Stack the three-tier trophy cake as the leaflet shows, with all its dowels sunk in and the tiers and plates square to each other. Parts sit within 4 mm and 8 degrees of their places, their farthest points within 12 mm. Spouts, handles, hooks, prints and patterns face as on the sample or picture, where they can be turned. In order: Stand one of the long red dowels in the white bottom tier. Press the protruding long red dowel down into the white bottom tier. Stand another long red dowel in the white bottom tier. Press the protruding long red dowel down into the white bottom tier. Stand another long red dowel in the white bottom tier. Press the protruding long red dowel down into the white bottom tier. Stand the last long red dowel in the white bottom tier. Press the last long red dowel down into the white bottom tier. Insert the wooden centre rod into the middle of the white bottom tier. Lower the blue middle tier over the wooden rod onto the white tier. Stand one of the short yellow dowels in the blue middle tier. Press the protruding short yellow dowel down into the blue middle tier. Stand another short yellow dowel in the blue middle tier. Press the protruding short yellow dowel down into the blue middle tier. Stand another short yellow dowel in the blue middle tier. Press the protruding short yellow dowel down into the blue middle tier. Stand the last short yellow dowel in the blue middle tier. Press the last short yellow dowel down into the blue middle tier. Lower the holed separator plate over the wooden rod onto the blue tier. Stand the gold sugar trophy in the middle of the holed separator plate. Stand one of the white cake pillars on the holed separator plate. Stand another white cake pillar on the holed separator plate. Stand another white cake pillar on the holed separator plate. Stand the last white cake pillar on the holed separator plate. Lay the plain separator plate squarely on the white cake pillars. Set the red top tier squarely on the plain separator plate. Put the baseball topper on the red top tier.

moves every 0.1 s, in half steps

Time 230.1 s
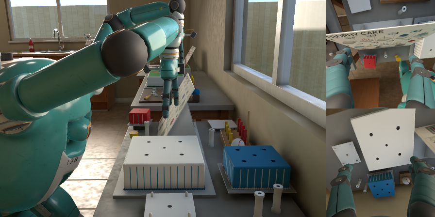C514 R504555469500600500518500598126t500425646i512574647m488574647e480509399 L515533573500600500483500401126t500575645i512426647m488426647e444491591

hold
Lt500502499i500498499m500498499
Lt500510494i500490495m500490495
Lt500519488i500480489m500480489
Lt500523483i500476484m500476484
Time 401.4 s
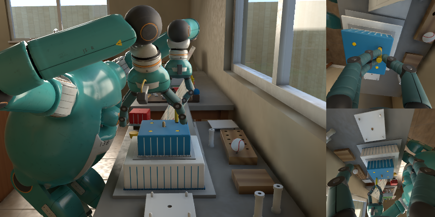C514 R493548417505591542401500510126t500428645i512571647m488571647e421520378 L510558486499600497600501508000t500510645i512494646m488491646e524500563

L500512500
L500518500
L500522500
L500524500
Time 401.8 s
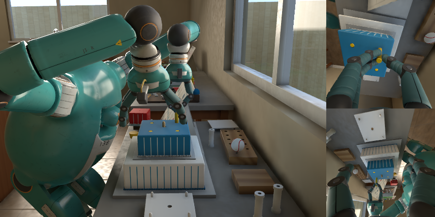C514 R493548417505591542401501510126t500428645i512571647m488571647e421520378 L510562486499600497600501508000t500510645i512494646m488491645e525501563

L500524500
L500518500
hold
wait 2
L500506500t500497499i500502499m500504499
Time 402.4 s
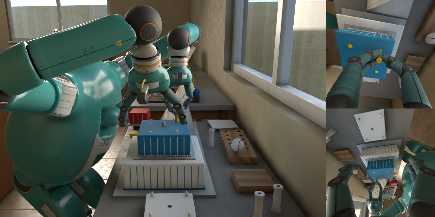C514 R493548417505591542401500510126t500428645i512571647m488571647e421520378 L510564486499600497600501508000t500510645i512494646m488491645e525503562

L500510500t500501500i500501500m500501500
L500510500t500502500i500498500m500498500
L498508500t500503500i500497500m500497500
L500496500t500503500i500495500m500496500
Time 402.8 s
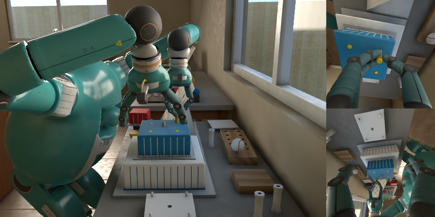C514 R493548417505591542401500510126t500428645i512571647m488571647e421520378 L510565486499600497600501508003t500512645i512493645m488490646e526503562

L500480500t500508500i500488500m500491500
L498462500t500511500i500482500m500485500
L496454500500500502500i500486501m500489501
L484462498501500508500i500493501m500494501
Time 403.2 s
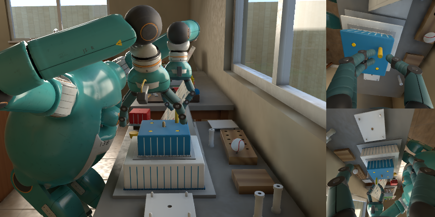C514 R493548417505591542401500510126t500428645i512571647m488571647e421520378 L510558486498600497600502508027t500522645i512478646m488478646e524501563

L472474497502500514500
L470486494502500514500
L478494495501500510500
Lt500500501
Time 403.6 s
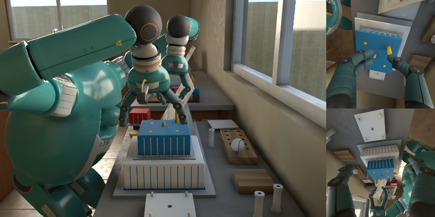C514 R493548417505591542401500510126t500428645i512571647m488571647e421520378 L504554486489599498599511508030t500524645i512477646m488476647e524500561

L498500500
hold
hold
L500508500
L500516500
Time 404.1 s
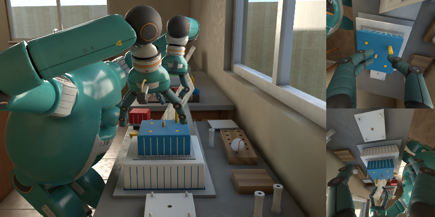C514 R493548417505591542401500510126t500428645i512571647m488571647e421520378 L504555486489599498599512508030t500524646i512477646m488476647e524501561

L500520500
L500520500
L500518500e500502498
L500522500e500502498
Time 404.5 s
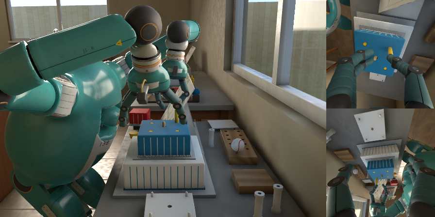C514 R493548417505591542401500510126t500428645i512571647m488571647e421520378 L504559485489599498599511508029t500522645i512477646m488476647e525502561

L500528500t500502500
L498534500t500503500
L500538500502500502500
L500538500t500504501
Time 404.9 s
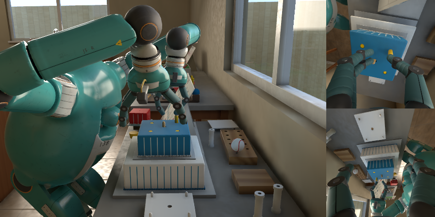C514 R493548417505591542401501510126t500428645i512571647m488571647e421521378 L504564485489599499599511508029t500523644i512477646m488476647e526504560

L500534500
L500530500
L500526500t500503502
L500522500t500504502
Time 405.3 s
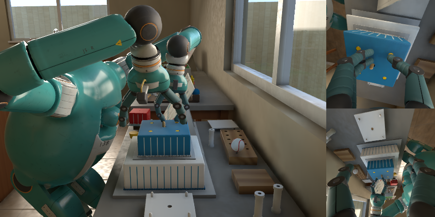C514 R493548417505591542401501510126t500428645i512571647m488571647e421521378 L504570485489599499599512508030t500523645i512477646m488476647e527506560

hold
hold
L498502502
L498488502t500505502
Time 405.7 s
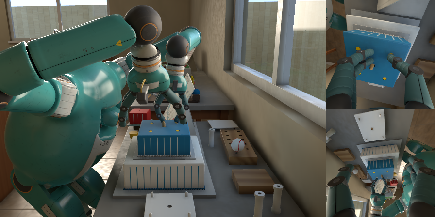C514 R493549417505591542401500510126t500428645i512571647m488571647e421521378 L503570486489599499599511508031t500525646i512477646m488476647e527506560

L500472500
L500460500t500499500
L500464500
L500474500t500497499
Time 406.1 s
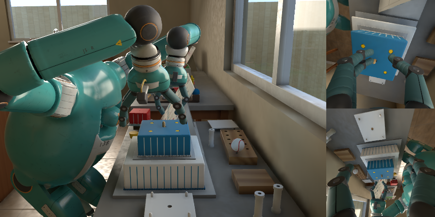C514 R493548417505591542401501510126t500428645i512571647m488571647e421521378 L503562486488599499599512508032t500526646i512477646m488476647e526504560

L500486500
L500496500
hold
hold
B496499505
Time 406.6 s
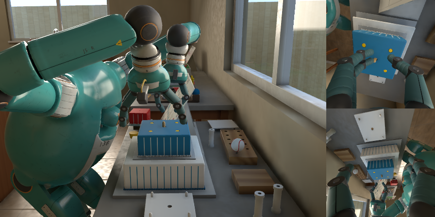C514 R493548417505591542401500510126t500428645i512571647m488571647e421521378 L503561486488599499599512508031t500524646i512477646m488476647e525503560

B487495518
B474491536
B463487551
B457485559
